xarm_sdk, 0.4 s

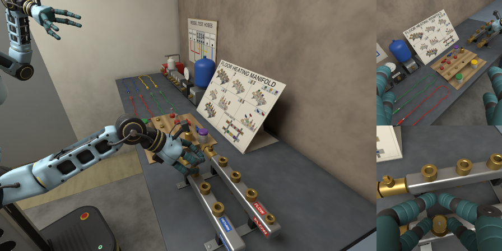R 455 -538 116, 64 -38 -67, -52 -85 0, 0, tips 19 -10 129, 19 6 128, -19 16 131, -19 -16 131. L 398 155 449, 54 -72 -44, -84 -49 -24, 112, tips 19 66 131, 19 -66 131, -19 -66 131, -19 66 131. Base. Camera 159 -838 514, 56 63 -54, 73 -68 -4
right.set_servo_cartesian([455.1, -538.2, 116.0, -179.7, -48.1, -31.5])
right.set_gripper_position(0)
right.move_thumb(18.6, -10.0, 129.1)
right.move_index(18.6, 6.1, 128.1)
right.move_middle(-18.6, 16.4, 131.1)
right.move_ring(-18.6, -15.8, 130.8)
left.set_servo_cartesian([397.7, 154.8, 449.0, -151.4, -60.3, -85.0])
left.set_gripper_position(850)
left.move_thumb(18.6, 66.1, 131.0)
left.move_index(18.6, -66.2, 131.0)
left.move_middle(-18.6, -66.2, 131.0)
left.move_ring(-18.6, 66.1, 131.0)
base.move(0.0, 0.0, 0.0)

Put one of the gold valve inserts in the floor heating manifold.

right.set_servo_cartesian([454.9, -537.6, 114.6, -180.5, -47.9, -31.0])
right.set_gripper_position(89)
right.move_thumb(18.6, -17.0, 130.1)
right.move_index(18.6, 15.1, 130.1)
right.move_middle(-18.6, 14.4, 130.2)
right.move_ring(-18.6, -14.8, 129.8)
left.set_servo_cartesian([397.9, 154.7, 448.9, -151.4, -60.3, -85.0])
base.move(0.0, -0.1, 0.0)
